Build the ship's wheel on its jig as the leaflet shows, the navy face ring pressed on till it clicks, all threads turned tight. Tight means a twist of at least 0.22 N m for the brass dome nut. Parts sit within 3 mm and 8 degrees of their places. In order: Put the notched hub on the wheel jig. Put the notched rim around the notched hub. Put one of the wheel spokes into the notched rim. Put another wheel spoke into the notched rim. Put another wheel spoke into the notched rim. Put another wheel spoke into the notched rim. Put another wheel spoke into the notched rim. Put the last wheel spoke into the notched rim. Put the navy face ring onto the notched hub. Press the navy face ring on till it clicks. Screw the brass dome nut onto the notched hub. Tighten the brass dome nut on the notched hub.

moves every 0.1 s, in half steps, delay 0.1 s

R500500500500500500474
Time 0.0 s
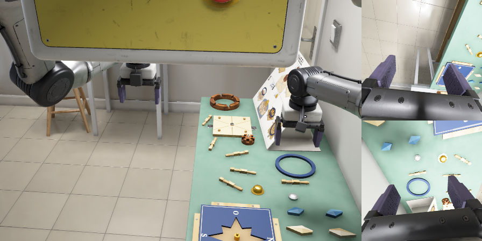C529 R581643476500600500401500510094e605577400 L471626509500600500599500490094e429578440

R491498492 L495496490500504500500
R475494480 L488490474500508500500
R455492463 L477482453500514500500
R439488452 L467476437500522500500
R427486444 L463470427500526500500
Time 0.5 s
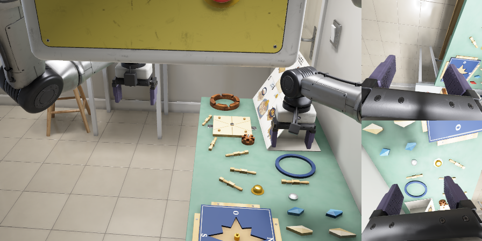C529 R572641469500600500401500510072e604579395 L467622500500600501598500479094e420580433

R421484441 L461468420500526500500
R419484440 L461466418497528500500
R419484437 L459466416497528500500
R419484437 L459466419500528500500
R421484439 L459468419500528500500
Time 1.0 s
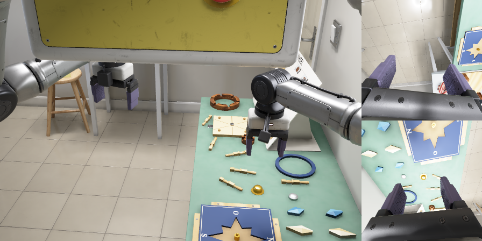C529 R550636452500600500401500510068e597584385 L456613478500600501589500454094e400579419

R421484439 L461468423497526500500
R421482439 L463470427497524500500
R424484441 L470476440500522500500
R428486445 L479482455500516500500
R440488456 L487488475498508499500
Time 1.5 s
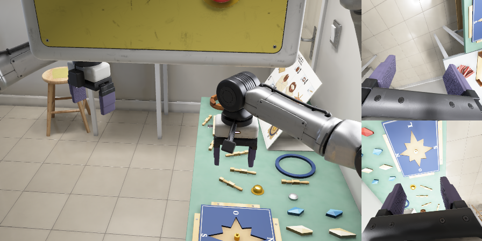C529 R529631436500600500401500510068e587588378 L447605460500600501577500436094e385573408

R457490467
R475494480 L500500500
hold
hold
hold
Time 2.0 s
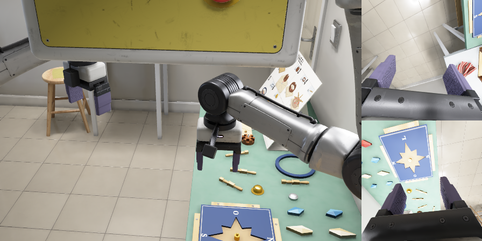C529 R523630431500600500401500510068e582590375 L446605459501600500577499436094e384572407

hold
R500502500 L500502500
R500510500e505510504 L500510500e499510502
R500526500e505526504 L500526500e499526502
R500540500e502538501 L500542500e500538500
R500550500e500540500 L500550500e501542498
R500548500e500540500 L500548500e501542498
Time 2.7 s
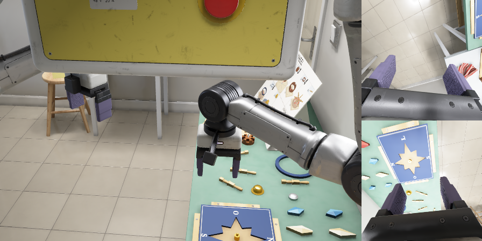C529 R523637431500600500401500510068e583597376 L446612459501600500577499436094e384579407

R500542500e500540500 L500542500e500540500
R500540500e500540500 L500538500e500540500
R500540500e500540500 L500540500e500540500
R500532500e500540500 L500534500e500540503
R500518500e500532500 L500518500e499532504
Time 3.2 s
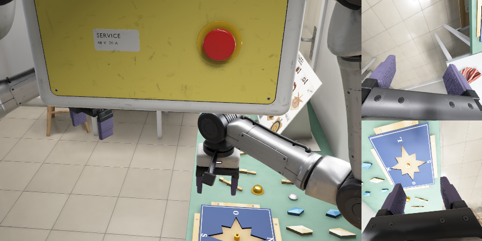C529 R523649431500600500401500510068e583608376 L446624459501600500577499436094e384590407

L500504500
hold
hold
hold
hold
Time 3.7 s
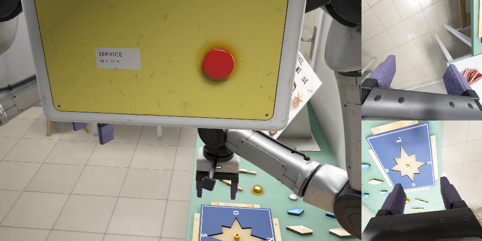C529 R523650431500600500401500510068e583610376 L446625459501600500577499436094e384592407

B501500499
B503500496
R500500500 B506500493
B510500489
B513500485
B517501481
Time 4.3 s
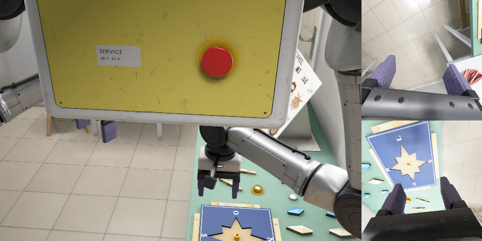C529 R524650433500600500401500513068e583610377 L449625463501600500575499434094e386592415

B520501478
B523501474
B527502471
B530503468
B534504465
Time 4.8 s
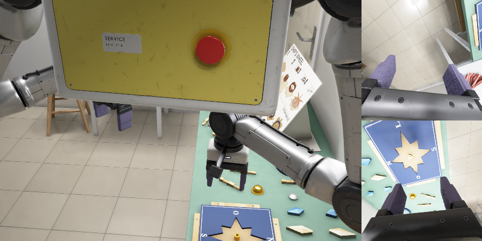C529 R531650443500600500403500522068e584610382 L459625480501600500568499427094e391592440

B538505461
B541507458
B544509456
B547511454
B550514451
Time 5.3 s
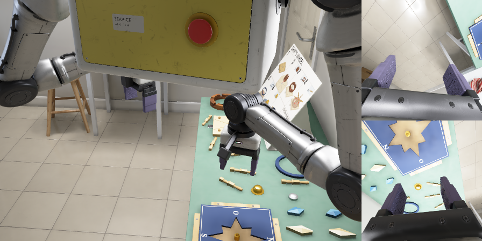C529 R541650460500600500407500537068e584610392 L476625508500600500556499417094e403592481

B553517449
B556520447
B558523446
B559526444
B560530442
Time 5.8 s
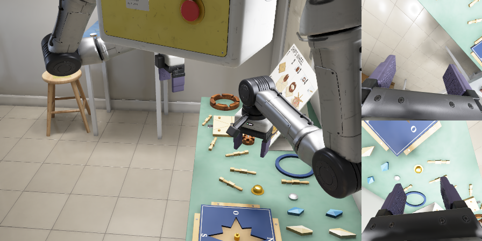C529 R554650483500600500417500555068e581610409 L499625544500600500538499408094e422592533

B560534441
B560538440
B560541440
B559544439
B556548439
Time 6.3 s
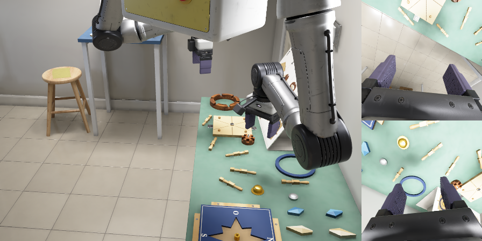C529 R565650510500600500431500573068e574610432 L526625581500600500516500401094e448592589

B554550439
B552552439
B549554439
B546556440
B542557441
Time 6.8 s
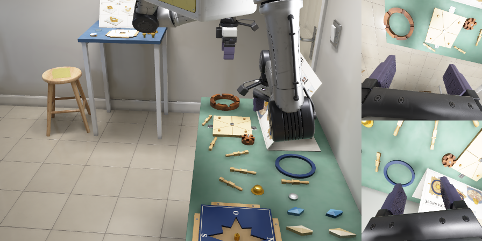C529 R574650537500600500450500587068e563610459 L552625615500600499492500400094e477592641

B538556442
B534556444
B530555445
B527554447
B523552449
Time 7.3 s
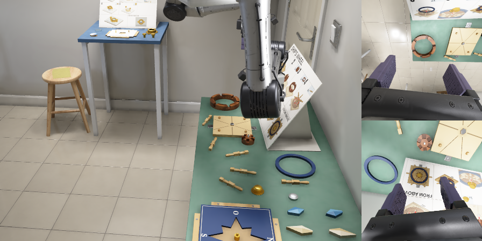C529 R579650560500600500470500596068e550610485 L575625641500600500471500404094e506592682

B519550451
B516547454
B514544456
B512541458
B509538461
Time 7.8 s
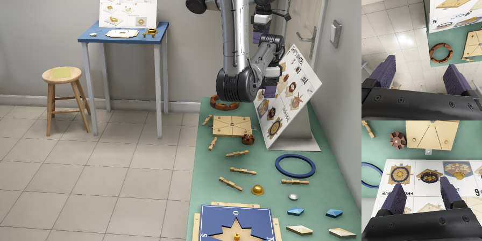C529 R581650576500600500488500599068e539610507 L591625657500600499454499411094e529592709

B506535465
B505532468
B505528471
B503524474
B502521477
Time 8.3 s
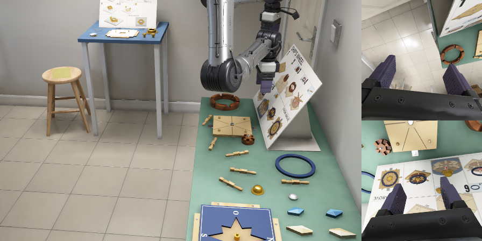C529 R581650587500600500501500600068e530610522 L601625665500600500443500418094e545592723

B502517481
B501514485
B500510489
B500507492
hold
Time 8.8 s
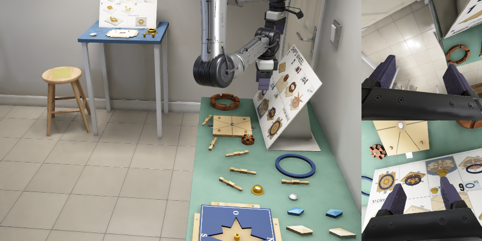C529 R580650591500600500507500600068e526610529 L605625668500600499438499421094e552592729

hold
hold
hold
hold
R495512485500484500500
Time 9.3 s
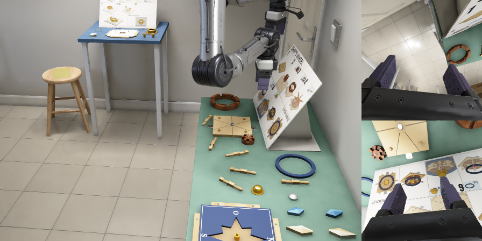C529 R580650591500600500507500600068e526610529 L605625668500600499438499422094e552592729

R486524467500464500500
R480538448500444500500
R476550434500428500500
R471556424500418500500
R471558421500414500500
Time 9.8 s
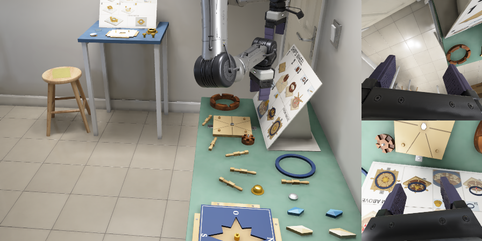C529 R575660579500600500460500592068e528602510 L605625668500600499438499422094e552592729

R469558420502414501500
R468556421502414501500
R470552425500418500500
R474546432500428500500
R478534446500444500500
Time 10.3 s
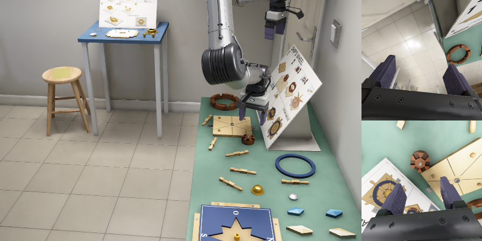C529 R566675557500600500406500535068e532590493 L605625668500600499438499422094e552592729

R486522461500460500500
R493512481500478500500
hold
hold
hold
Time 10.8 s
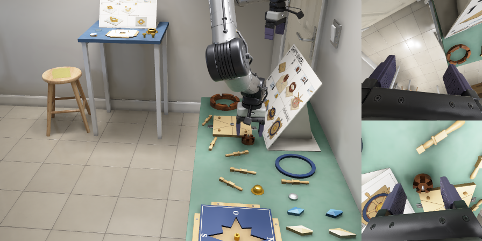C529 R564680550500600500400500510068e533587490 L605625668500600499438499422094e552592729

R503522521
R504544538
R504548532
R502538510
R500526497
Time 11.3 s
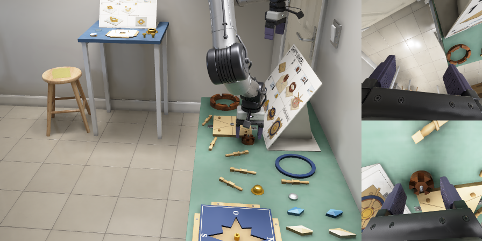C529 R564688556500600500401500510068e534594498 L605625668500600500438500421094e552592729

R498514499
R499506502
R500502500
hold
hold
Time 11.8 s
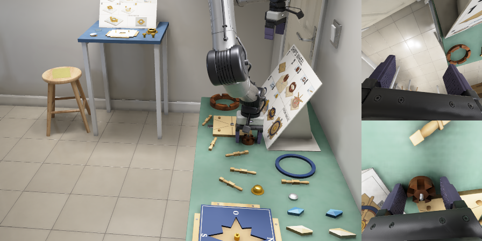C529 R564691556500600500401500510068e534594499 L605625668500600499438499422094e552592729

R500500500500500500460
R500500500500500500460
R500500500500500500460
hold
R500500500500500500460
R500500500500500500460
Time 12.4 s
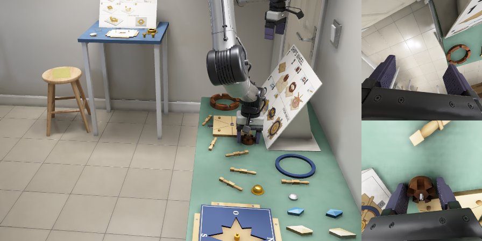C529 R564691556500600500401500510048e534594499 L605625668500600499438499422094e552592729

R500500500500500500490
R500500500500500500490
R500494500500500500490
R500468500
R500442500500498500500
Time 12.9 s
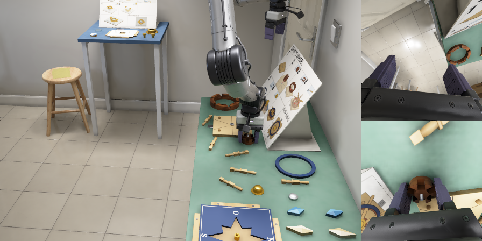C529 R564688556500600500401500510047e533593497 L605625668500600499438499422094e552592729

R496436510500490500500e510478474
R489444525500476500500
R480464547499448502500
R472484563499424502500
R469502571502414501500
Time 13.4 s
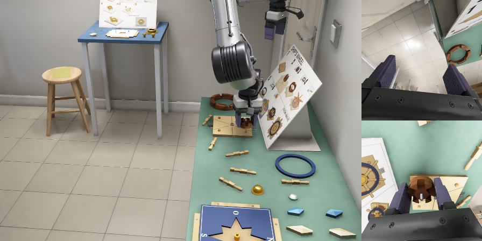C529 R560676565500600499404500473047e538592496 L605625668500600499438499422094e552592729

R469514569502414501500
R472524563500418500500
R475528555500426500500
R483524541500442500500
R488516526500460500500
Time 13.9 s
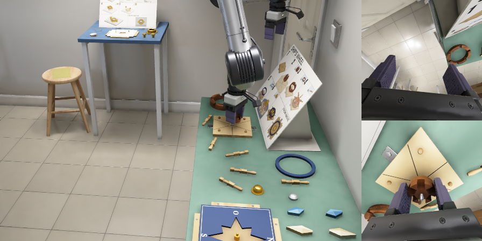C529 R553682581500600499446500416047e548598508 L605625668500600500438500422094e552592729

R494508513502480501500
hold
R500500500500500500500
hold
R498502499
R500510497
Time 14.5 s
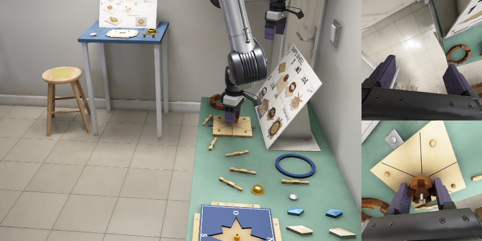C529 R552683583500600500454500411047e549599510 L605625668500600499438499422094e552592729

R500518497
R500518500
R500514500
R500512500
R500510500
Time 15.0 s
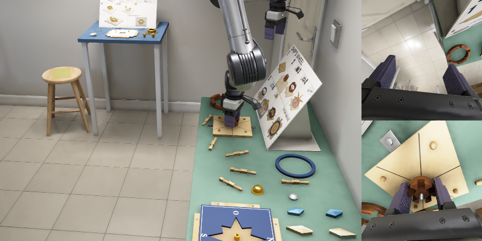C529 R552687582500600500454500411047e549600512 L605625668500600499438499422094e552592729

R500506500
hold
hold
R500502500498500499513
hold
R500502500500500500500
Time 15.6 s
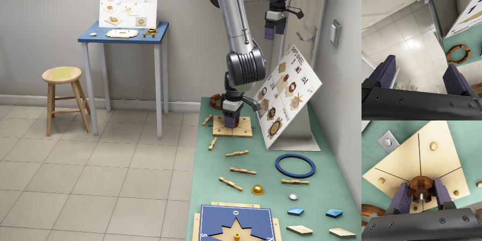C529 R552688582500600500454500411047e549600512 L605625668500600499438499422094e552592729

hold
hold
hold
hold
hold
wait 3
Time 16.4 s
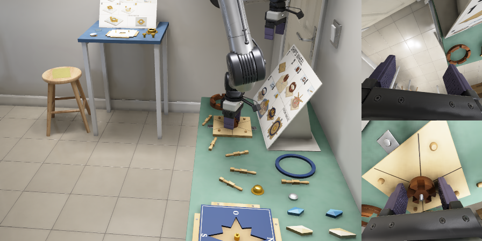C529 R552688582500600500454500411060e549600512 L605625668500600499438499422094e552592729

hold
R500484500
R500454500
R502442513500494500500
R507454535500482500500
R510472565500470500500
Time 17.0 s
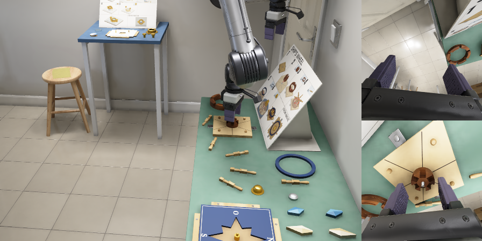C529 R553678586500600500460500409060e551599511 L605625668500600499438499422094e552592729

R511488584500462500500
R512496593500456500500
R513500594500456500500
R514504590500458500500
R511506584499460502500
